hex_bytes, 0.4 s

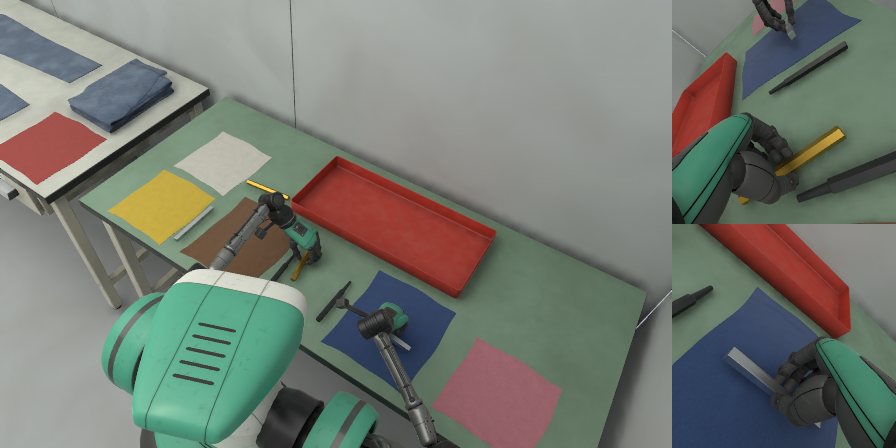R 161 1238 696, 0 100 1, 55 -1 84, 8, tips 16 36 124, 22 59 125, 4 59 125, -11 56 121, -28 56 109. L -67 1258 948, 1 100 -1, -91 1 41, 20, tips 15 -32 125, 21 -65 125, 4 -68 125, -13 -60 122, -28 -59 109. Base. Camera 1274, 2 76 65, 100 -3 0

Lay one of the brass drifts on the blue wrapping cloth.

80880289F800800800FFF800800800800800800800800800800800800800800800800800800800800800FFF8396547217F492A79780088A7D78088017E880C7C1800800800800
